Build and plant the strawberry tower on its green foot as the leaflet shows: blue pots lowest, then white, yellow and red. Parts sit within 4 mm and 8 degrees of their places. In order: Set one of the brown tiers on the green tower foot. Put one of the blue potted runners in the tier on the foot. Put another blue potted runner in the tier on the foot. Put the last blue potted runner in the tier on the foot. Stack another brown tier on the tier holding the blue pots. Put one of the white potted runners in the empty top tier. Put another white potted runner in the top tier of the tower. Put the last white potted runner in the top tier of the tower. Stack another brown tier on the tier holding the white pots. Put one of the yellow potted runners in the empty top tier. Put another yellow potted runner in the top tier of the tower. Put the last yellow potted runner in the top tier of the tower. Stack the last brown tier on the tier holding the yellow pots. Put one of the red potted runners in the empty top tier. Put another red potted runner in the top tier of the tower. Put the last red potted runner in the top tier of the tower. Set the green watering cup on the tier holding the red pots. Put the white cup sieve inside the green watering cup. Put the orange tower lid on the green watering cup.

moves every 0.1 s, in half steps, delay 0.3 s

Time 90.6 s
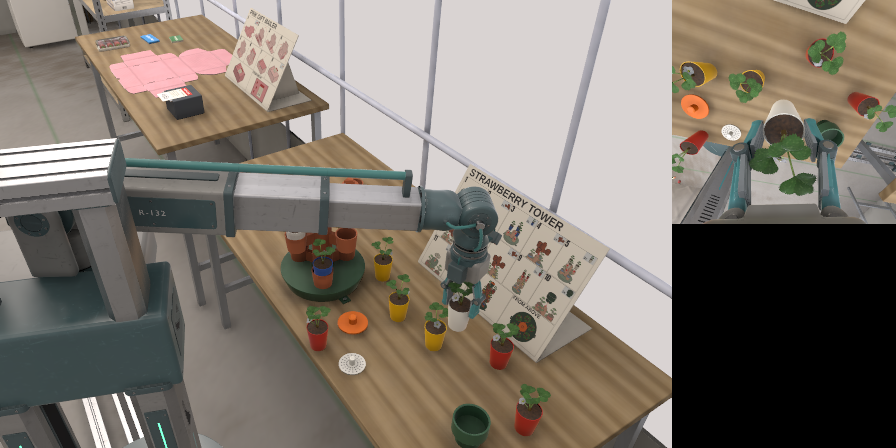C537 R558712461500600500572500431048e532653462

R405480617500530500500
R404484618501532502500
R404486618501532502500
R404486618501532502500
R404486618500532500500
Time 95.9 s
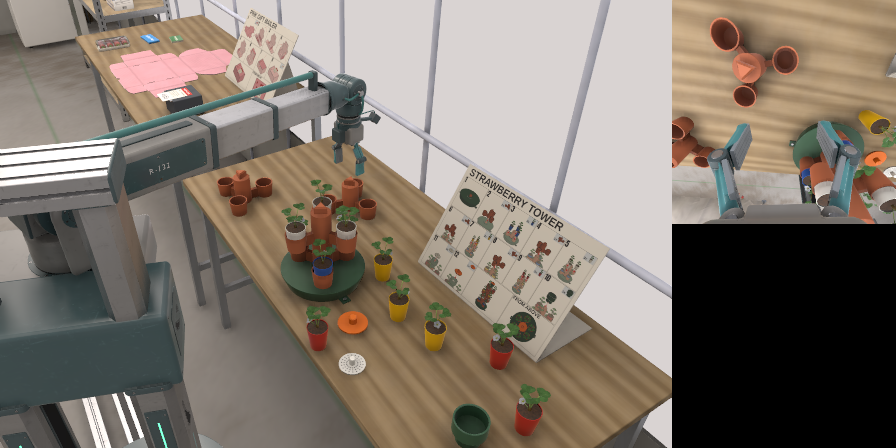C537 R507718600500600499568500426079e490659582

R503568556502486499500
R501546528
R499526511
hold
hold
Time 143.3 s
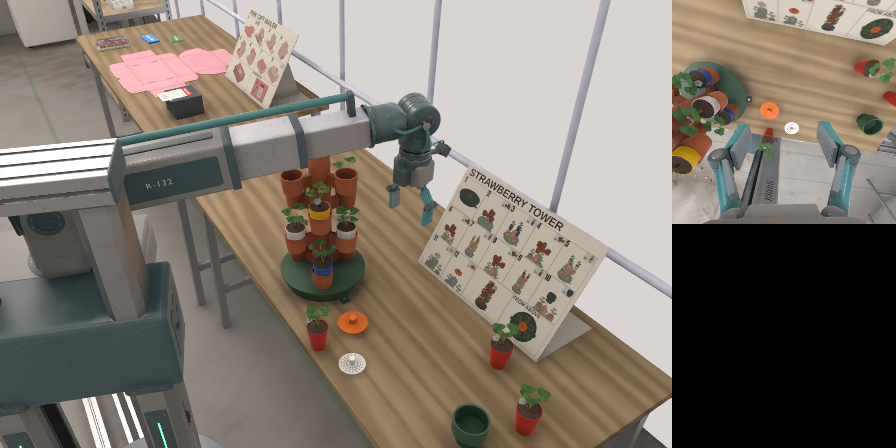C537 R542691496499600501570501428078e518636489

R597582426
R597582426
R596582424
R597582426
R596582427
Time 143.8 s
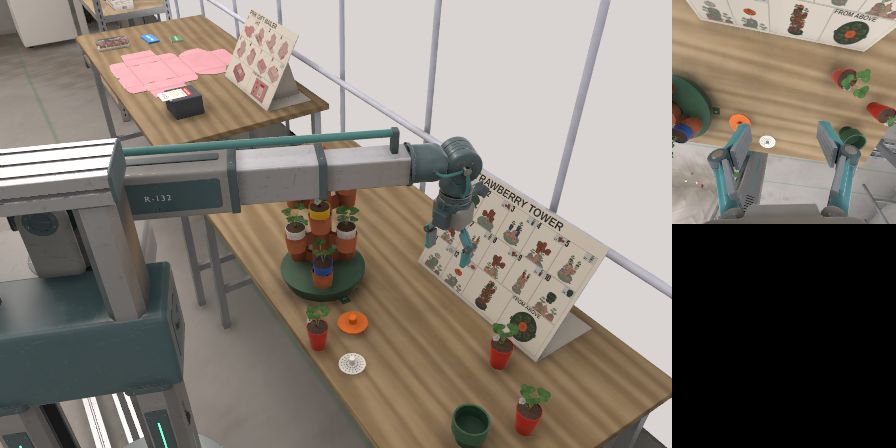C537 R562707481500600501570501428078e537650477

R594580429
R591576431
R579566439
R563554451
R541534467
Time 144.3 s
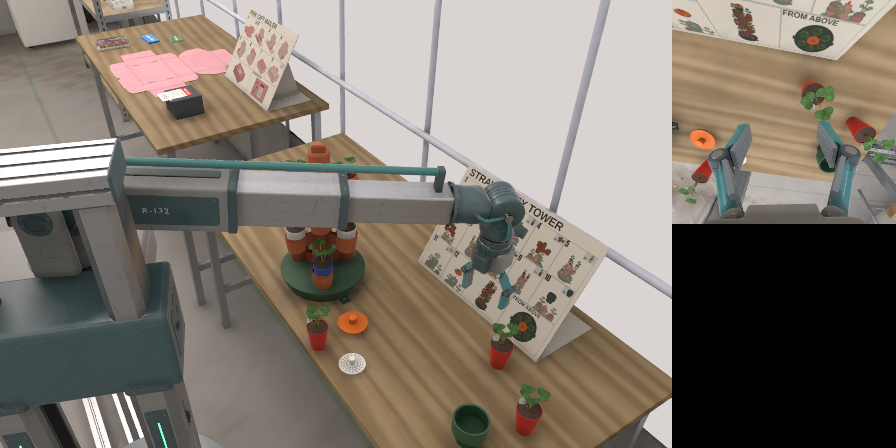C537 R581724467500600501570501428078e556664465

R522518483
hold
R502502499
hold
hold
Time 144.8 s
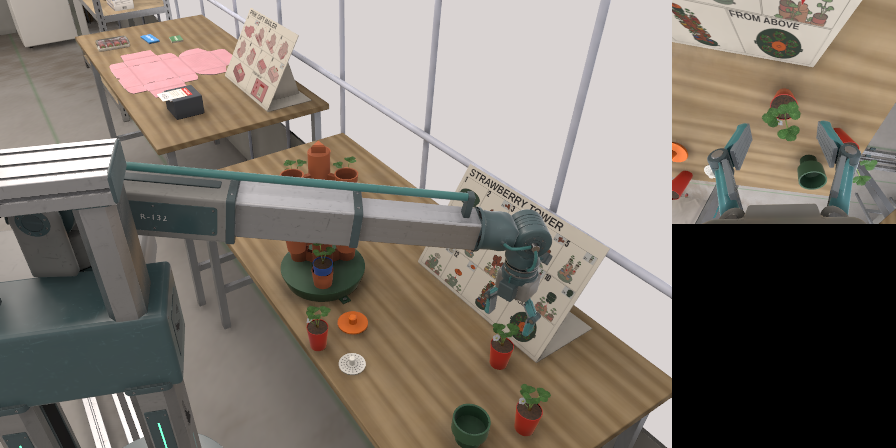C537 R589731460500600501570501428078e564670459

R497510500
R494522500
R494538500
R496552498
R499566498
R500576500
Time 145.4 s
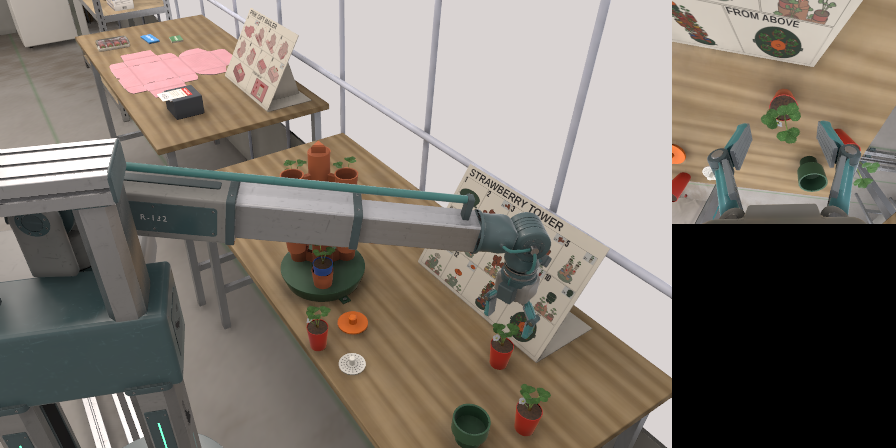C537 R588733460500600501570500428078e564673459

R500570500
R500558500499500498467
R500538500
R500522500
R500512500
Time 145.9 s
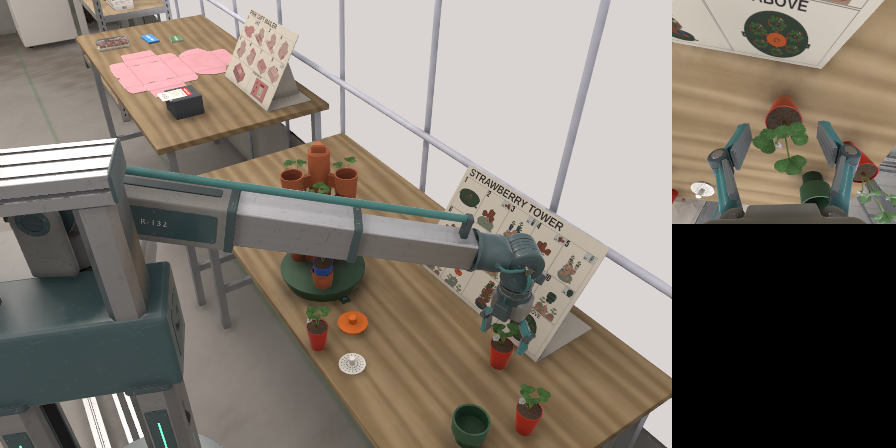C537 R588747460500600500570500428078e564684459

hold
hold
hold
hold
hold
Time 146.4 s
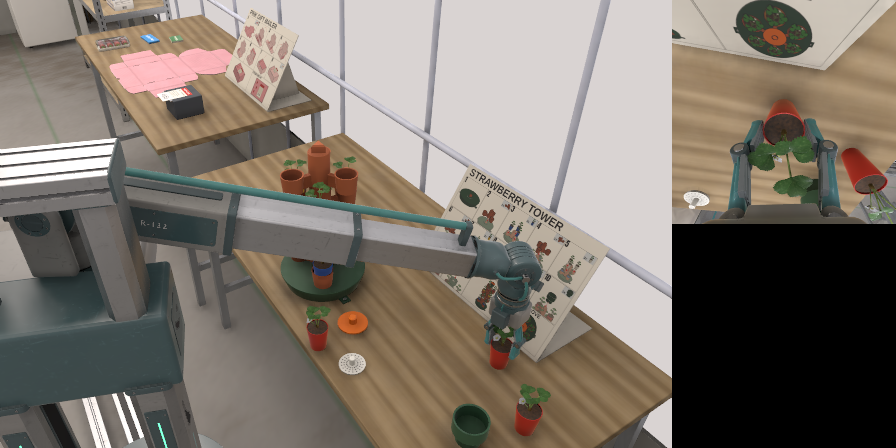C537 R588749460501600500570499428049e564687459

R498478504
R497452508
R487418525
R477398544500498500500
R464392566
R455394582500496500500
R448400593
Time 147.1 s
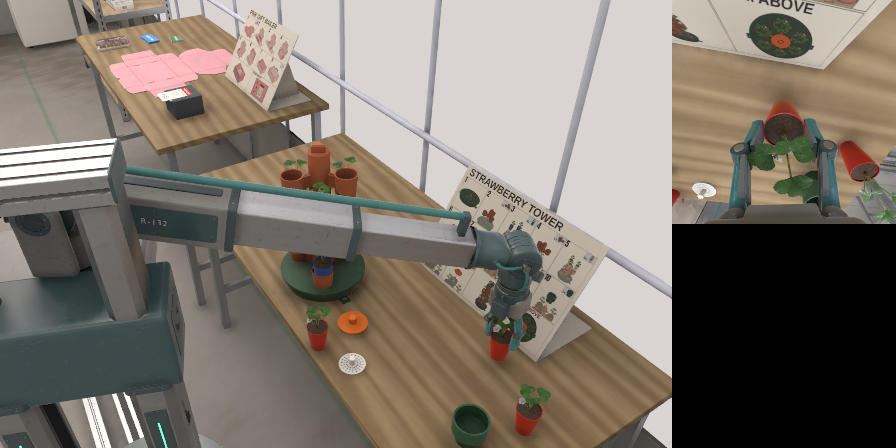C537 R587740463501600500570500428049e562678462

R445404601500496500500
R442410604
R442414606501496502500
R440418608
R438418609501496502500
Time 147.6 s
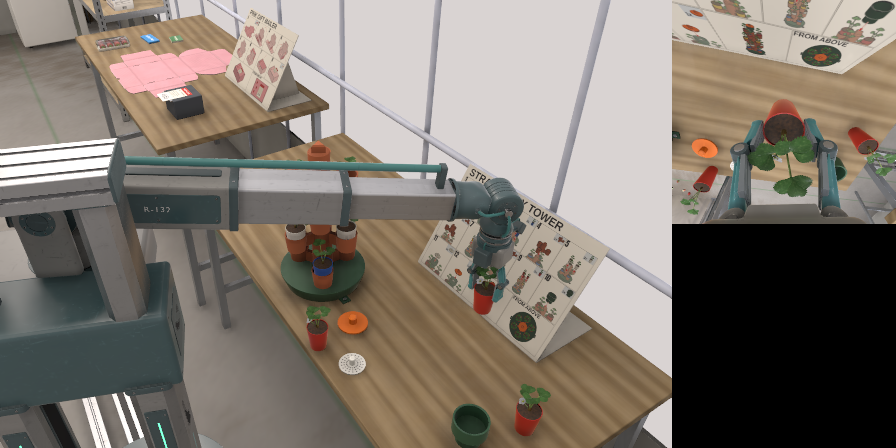C537 R577719481501600500571499430049e552660478

R437418608
R434416607500496500500
R430416603
R426416598500496500500
R420416594
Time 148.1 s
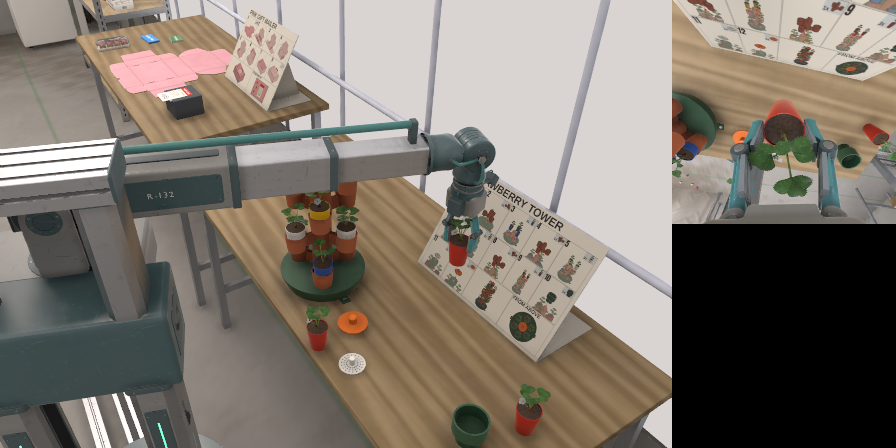C537 R565703502500600500573500432049e540646496

R416416589501496502500
R410414586
R407416579501496502500
R403414574
R399416569500496500500
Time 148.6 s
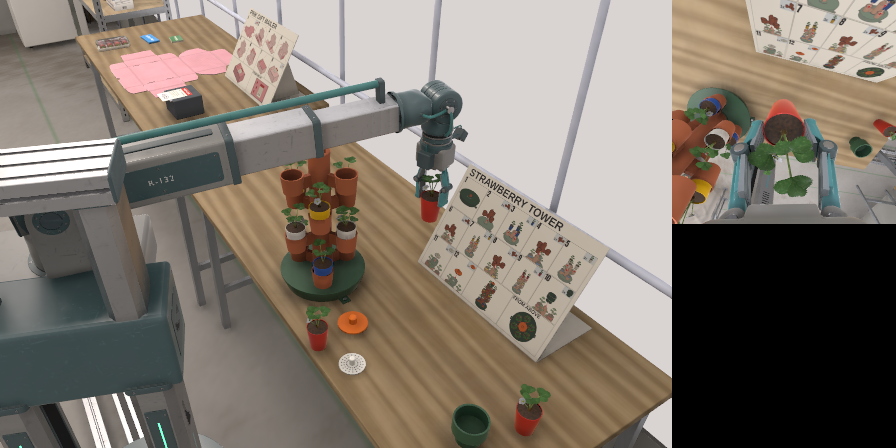C537 R549686521500600500575500433049e525631512

R395416565
R391418560500496500500
R388418557
R387418556
R386420554501496502500
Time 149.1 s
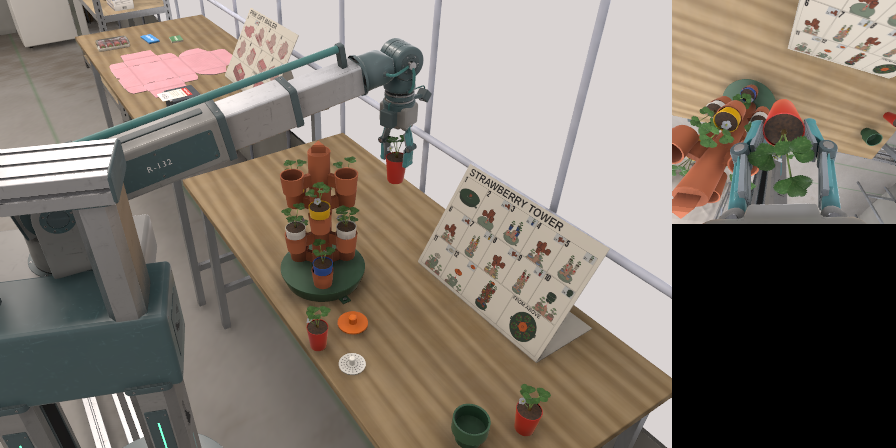C537 R529669535501600500576499435049e507617523

R383426554
R378436555
R378450555500496500500
R387490553
R403528544
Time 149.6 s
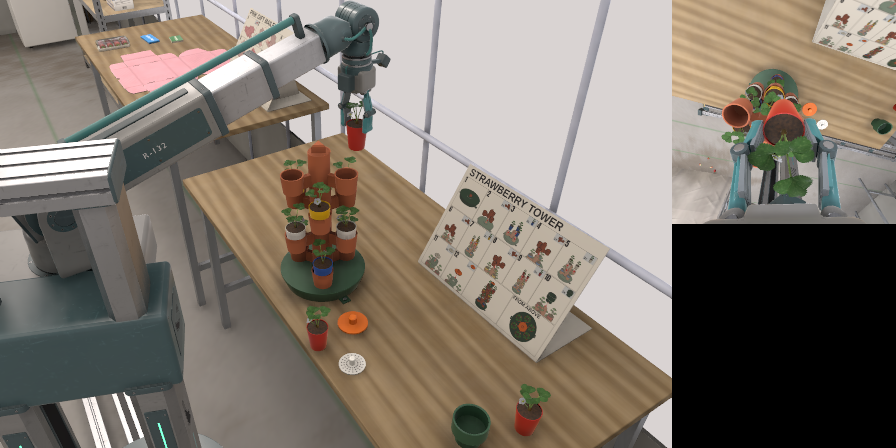C537 R506654546500600500577500437049e486604532

R436558530500498503500
R465566517
R487550506
hold
hold
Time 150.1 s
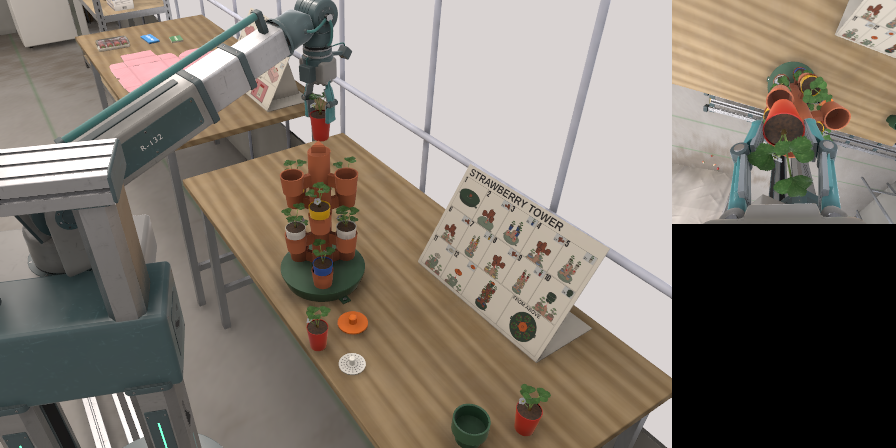C537 R488658554500600499578500438049e470608538

hold
hold
R502524499
R502546499
R502562499
R503562500
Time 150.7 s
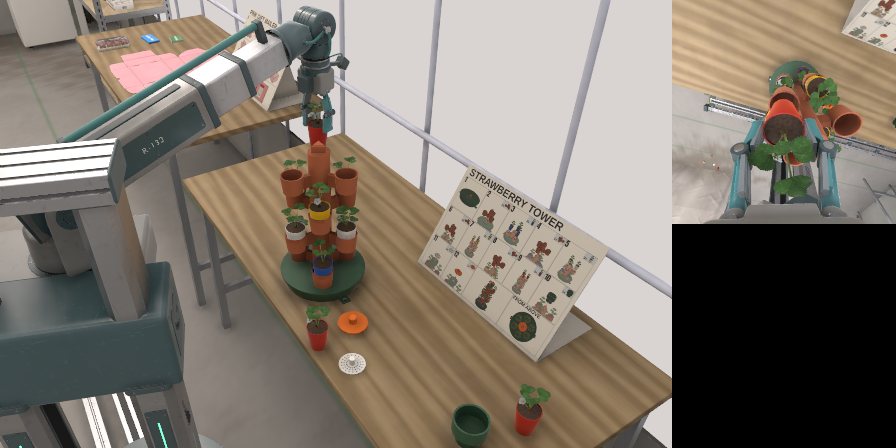C537 R488661554500600500579500438049e470611538

R500550500
R500538500502500499529
R500524500
hold
R500506500
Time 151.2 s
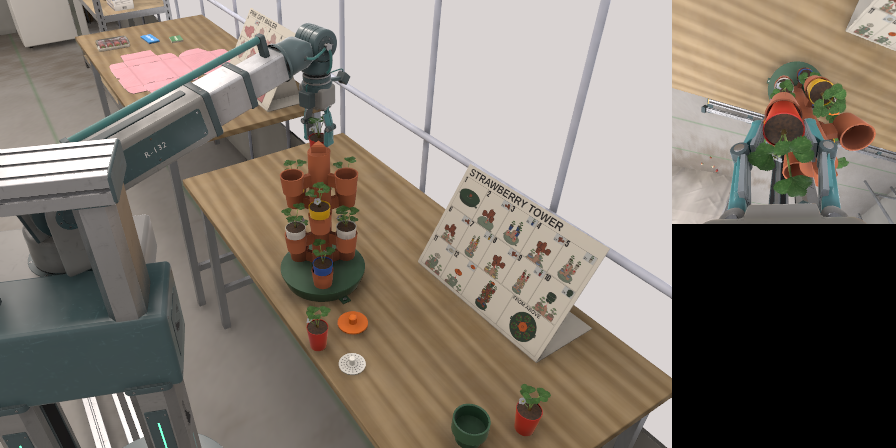C537 R488672554500600500579500438049e470621538

hold
hold
hold
hold
hold
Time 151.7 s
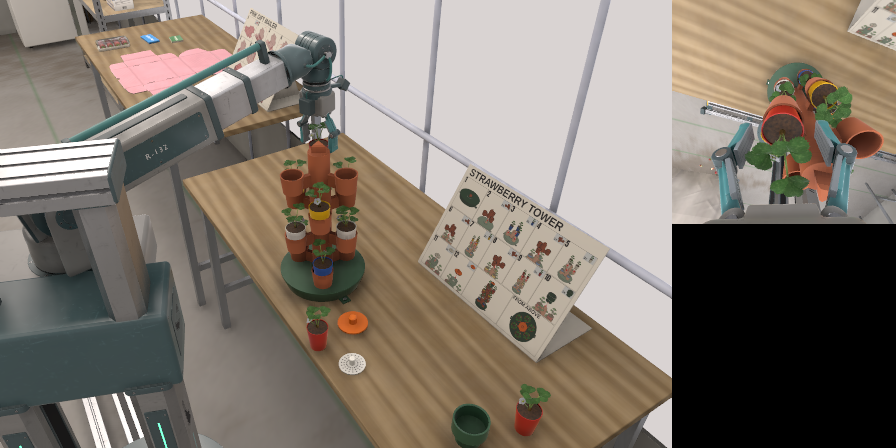C537 R488675554500600500579500438078e470622537

R500462500
R500426500
R500394500
R500390500
R500418500
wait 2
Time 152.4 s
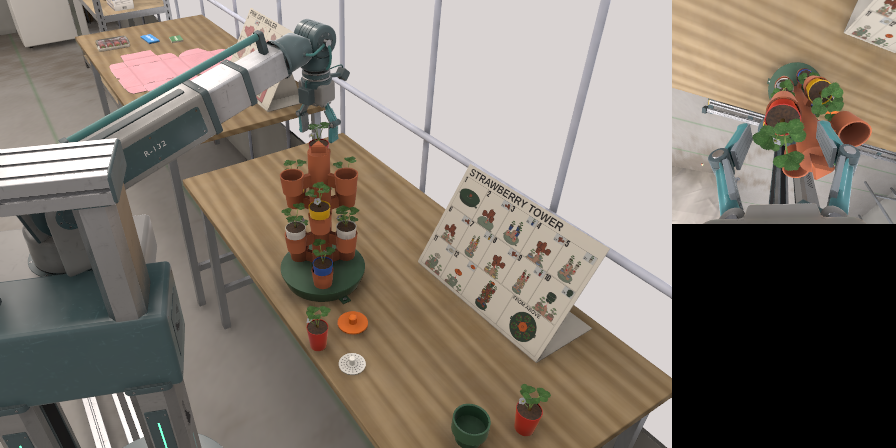C537 R488664554500600500579500438078e470611538

hold
hold
B499499500
B495498500
B488496500
B480493500
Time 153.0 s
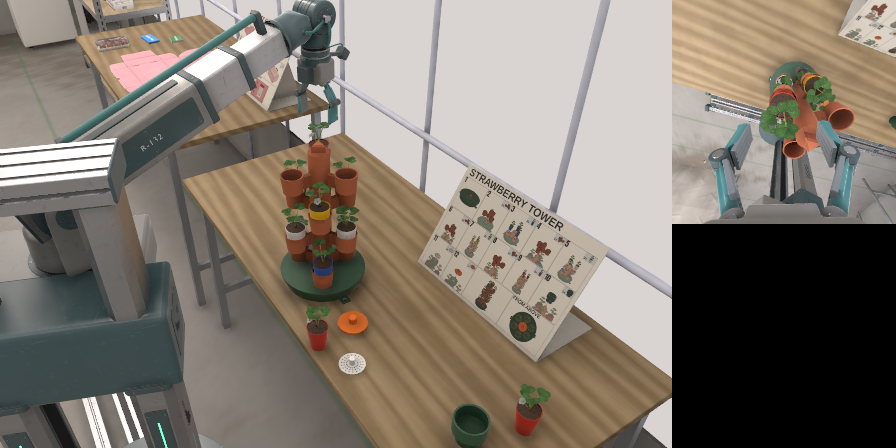C537 R488656554500600500579500438078e470606538

B471489500
B463486500
B456483500
B450481500
B444479500
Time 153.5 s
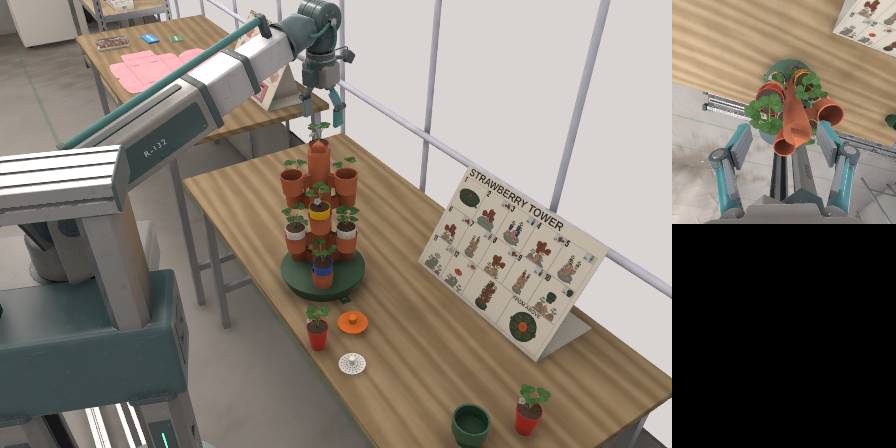C537 R493656545500600500579500438078e476606527

B439478500
B436476500
B433475500
B432475500
B432474500
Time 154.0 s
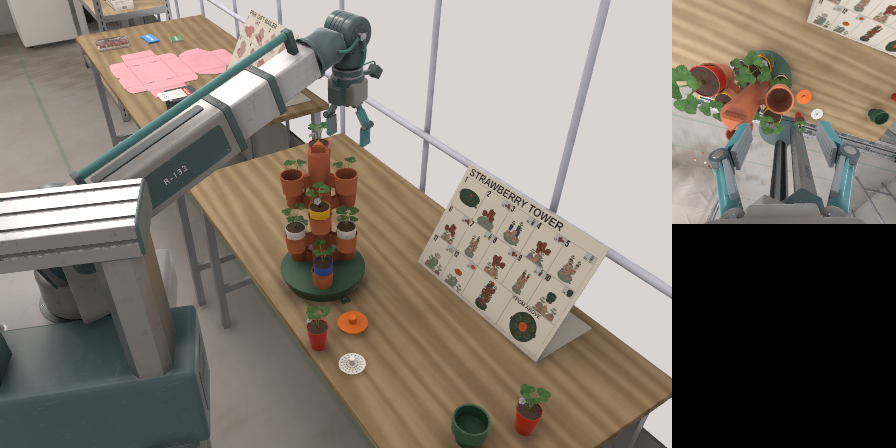C537 R509656519500600500579500438078e493606500

B433474500
B434476500
B438477500
B442478500
B447480500
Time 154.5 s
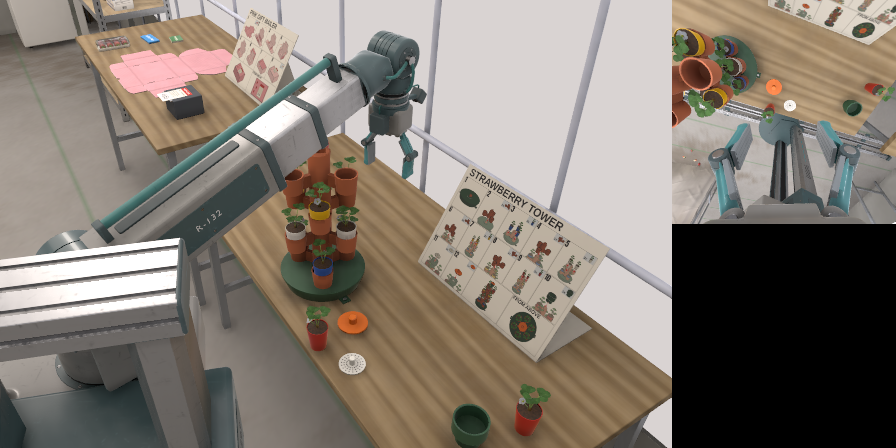C537 R529656487500600500579500438078e512606468

B453483500
B460485500
B468488499
B476491500
B484494500
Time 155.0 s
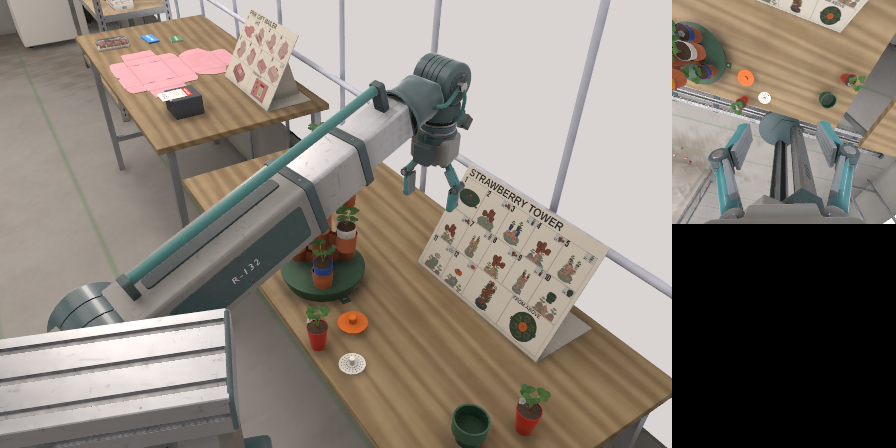C537 R544656461500600500579500438078e527606443

B492497500
hold
hold
hold
hold
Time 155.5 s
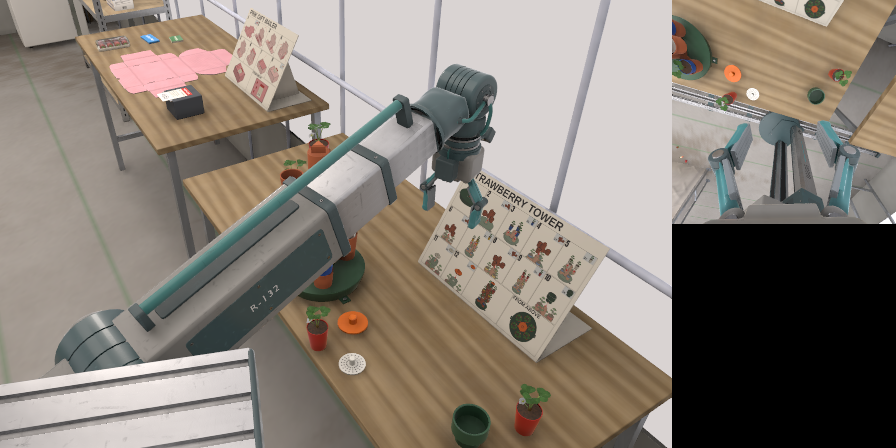C537 R550656452500600500579500438078e532606436

R475530508
R449560518500498500500
R423592527
R413606531
R407610533500498500500
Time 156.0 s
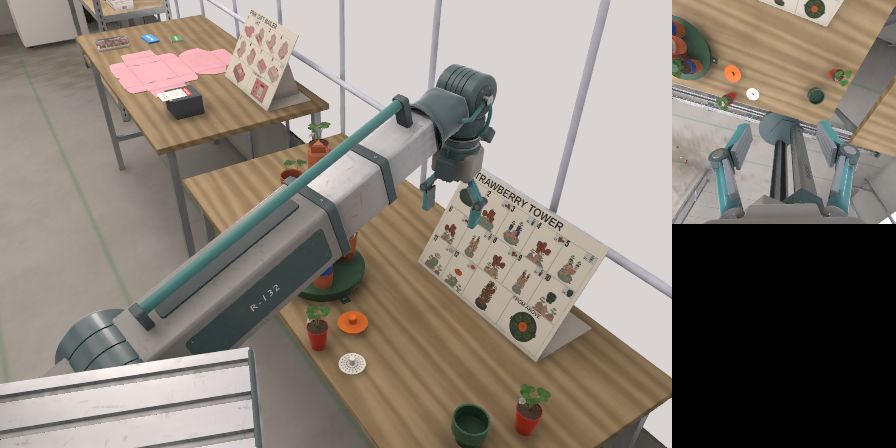C537 R548658453500600500579500438078e529609437

R405612535
R404612533500498500500
R404614533
R404614533501496502500
R404614533
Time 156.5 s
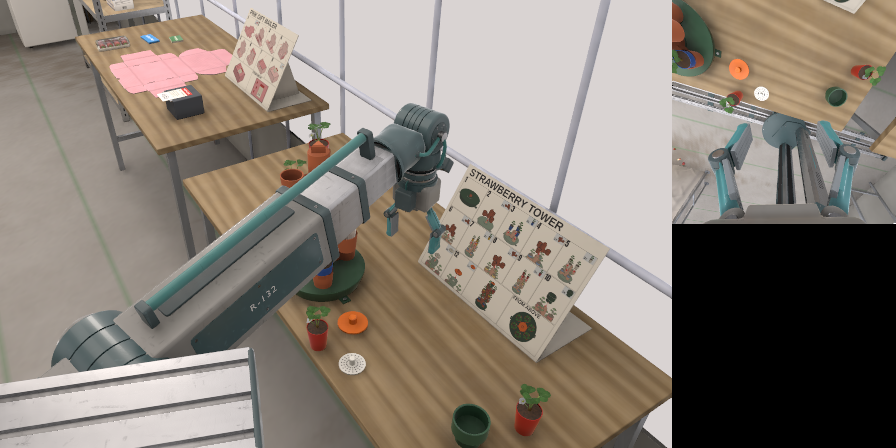C537 R531679459500600500579500439078e512627441

R404612533
R404612533
R403612534500498500500
R404612533
R407610533500496500500
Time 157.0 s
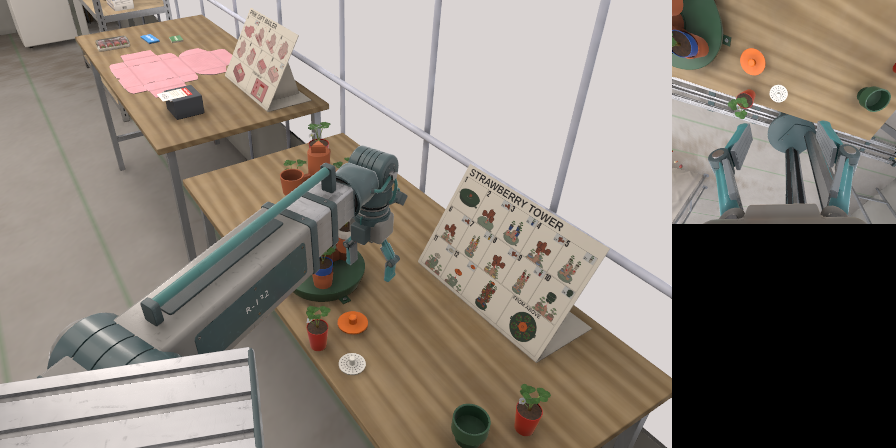C537 R512701466500600500580500441078e496646445

R413604531
R424588526
R439570521
R461544513
hold
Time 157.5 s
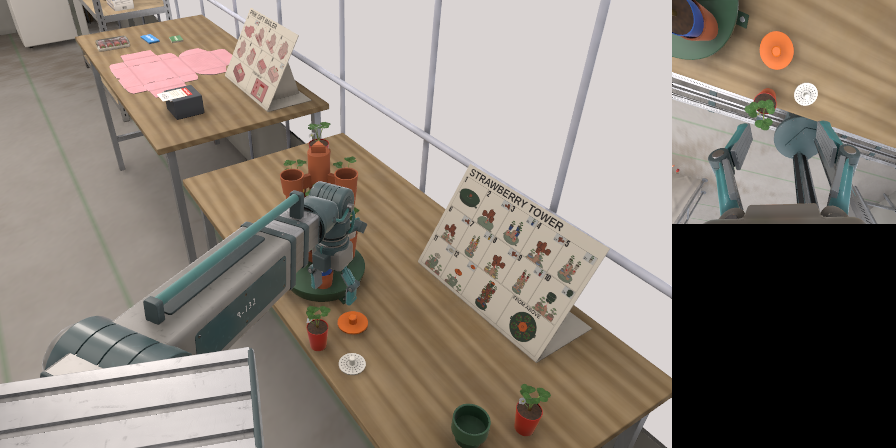C537 R493723472501600500581499442078e481664451

R494508502
hold
hold
hold
R500530500
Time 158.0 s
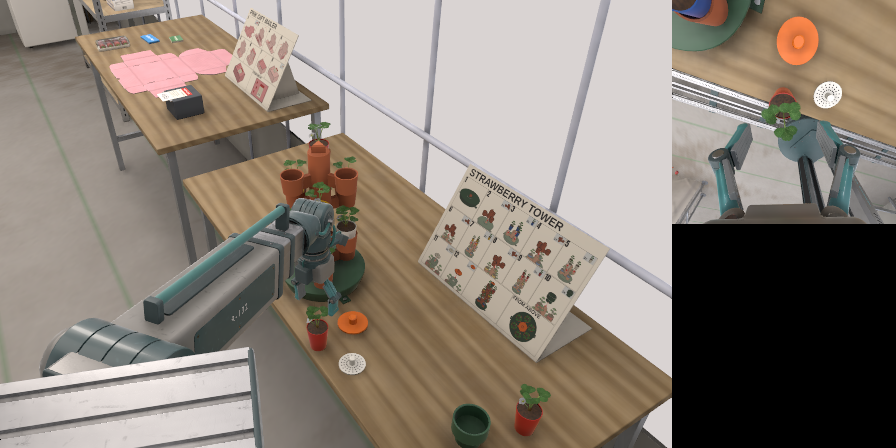C537 R487731474500600500582500442078e477668452

R498560501
R498584501
R498586501
R500574500
R500558500500500500468
R500538500
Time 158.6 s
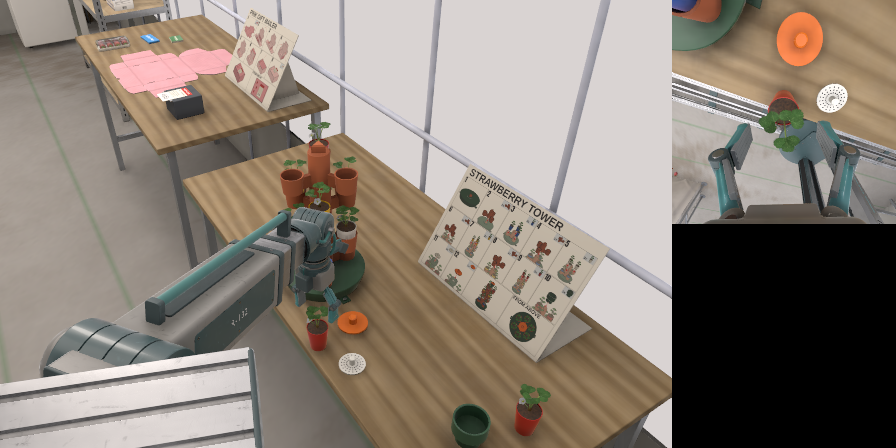C537 R487740475500600500582500442078e478677453

R500522500
hold
hold
R500502500
hold
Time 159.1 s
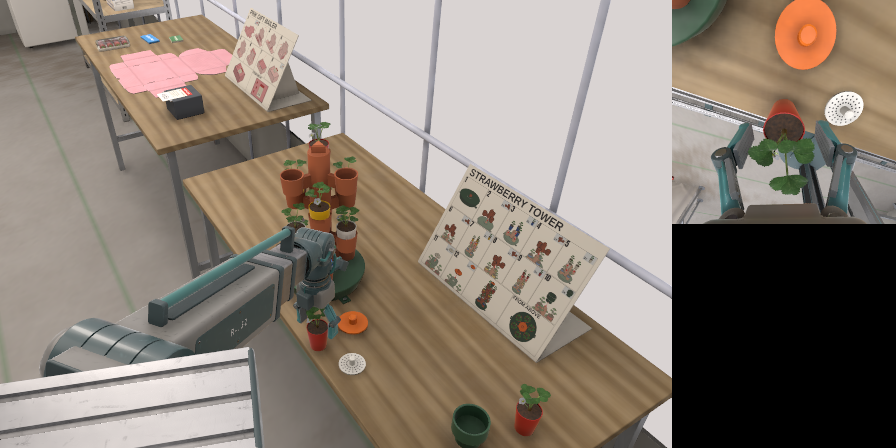C537 R487749475500600500582500442064e478684453

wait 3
R500476500
R500448500
R500410500
R499382498
R499364498
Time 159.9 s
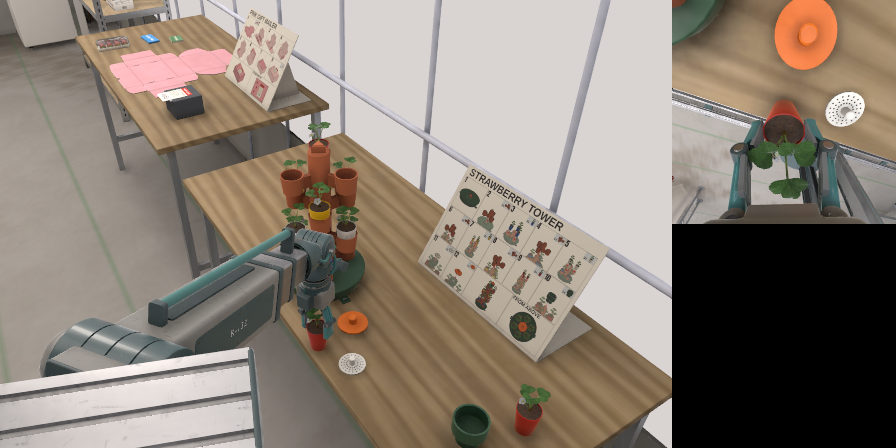C537 R487748475500600500582500442049e478682453

R499354498
R500348500
R500346500
R500346500
R502346499
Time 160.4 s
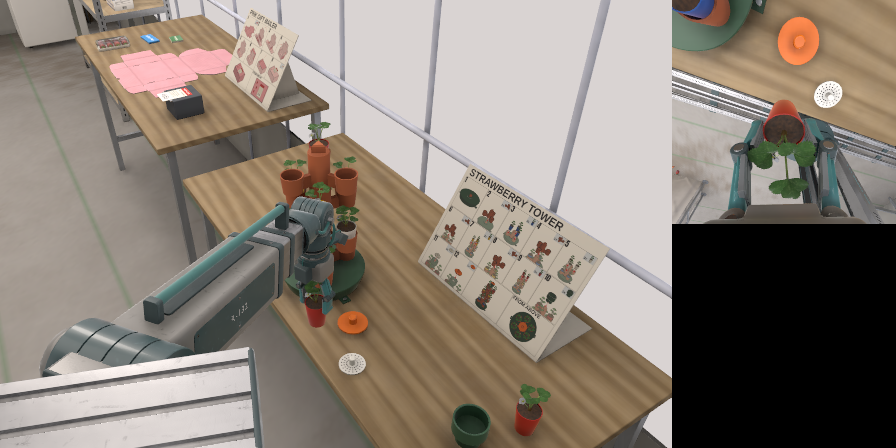C537 R487724475500600500582500442049e477660452

R500348500
R498348501
R496350514
R491356532
R484372564
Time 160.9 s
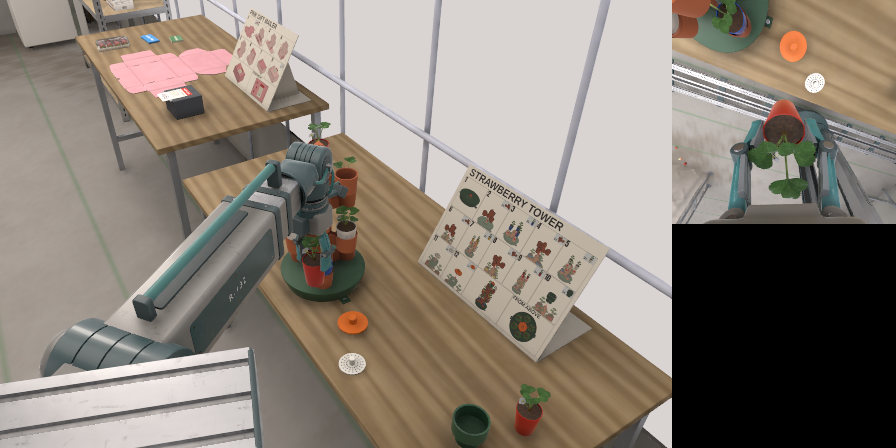C537 R487693475500600500582500442049e477635451

R477394592
R471420618
R467442635
R465458642
R463470646
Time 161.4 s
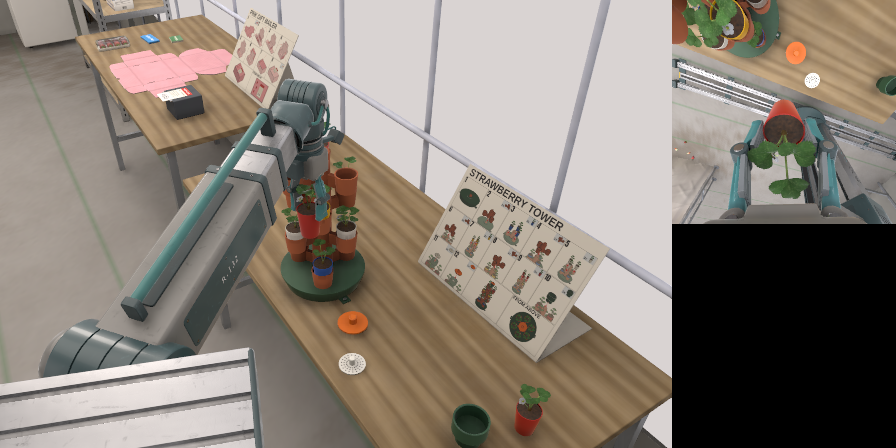C537 R484668484500600500582500442049e475615464

R463478643
R465486637
R469498614
R477508589
R485510553
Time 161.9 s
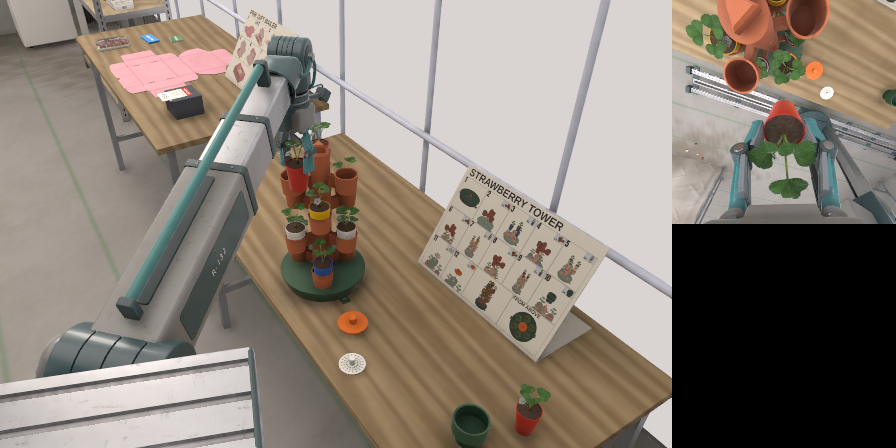C537 R477660512500600499582499442049e470609492

hold
hold
hold
hold
R497526503
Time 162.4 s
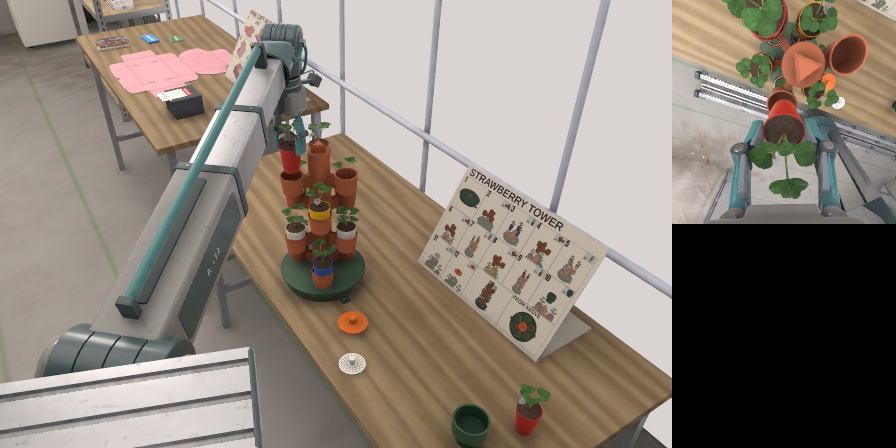C537 R473661526500600500582500442049e468609503

R497550503
R497568503
R498566501
R497550500
R499536498501500502529
